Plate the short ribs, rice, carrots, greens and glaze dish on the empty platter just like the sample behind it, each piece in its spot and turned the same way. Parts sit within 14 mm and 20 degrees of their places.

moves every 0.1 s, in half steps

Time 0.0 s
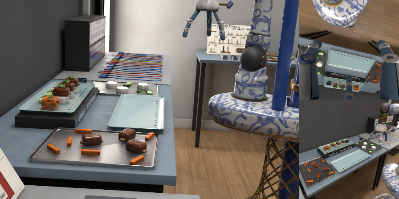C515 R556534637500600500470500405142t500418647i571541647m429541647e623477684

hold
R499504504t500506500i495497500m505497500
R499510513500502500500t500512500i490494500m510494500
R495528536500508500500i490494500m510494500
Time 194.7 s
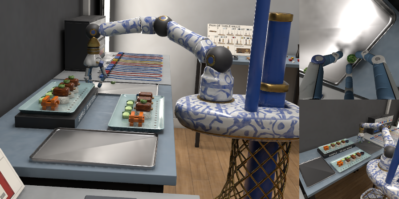C515 R439604717500600501400500500037t500474647i523513647m477513646e520534719

hold
Rm500501500
hold
Ri501500500
R500506500t500505500i496498500m504498501
R500504500m509496501
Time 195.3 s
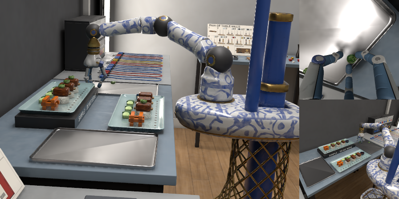C515 R439604718499600501400499500034t500476647i521513646m478512646e520534719

R502502499t500505500i495497500
R502502499t500505500i496498500m504498500
R502498499t500505500i496497500m503498500
R500492500t500501499i498499499m502498499
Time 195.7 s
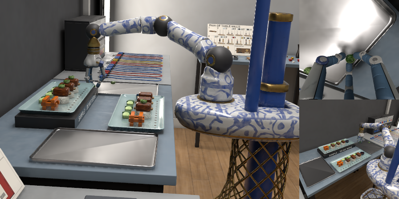C515 R439604718500600501400500500022t500482647i518510647m483509647e520533719

R503470497t500503498i495497497m507496497
R506442490i494497497m508496496
R518424473t500504498i493497497m508496496
R534424450t500503499m507497497
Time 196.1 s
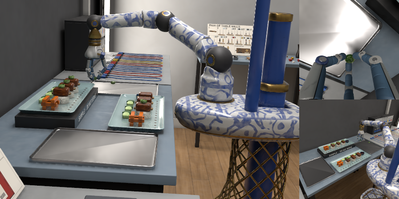C515 R442592713499600501400499500019t500483645i517509646m485507646e522528718

R549436427
R561460409
R567482402
R570492397
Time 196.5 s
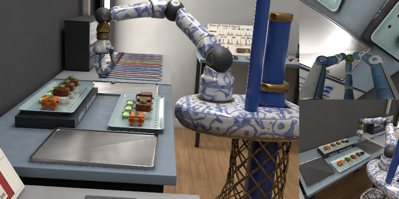C515 R454585694499600501400499500019t500483645i517509646m485507646e531515717

R572496396
R570498397
R570498397m507498498
R569498395
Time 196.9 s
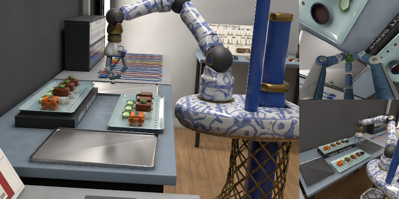C515 R468585672499600501400499500019t500483645i517509646m485507646e536506713

R569498395
R570498397m507498497
R570498397e501474465
R569498395e496476462
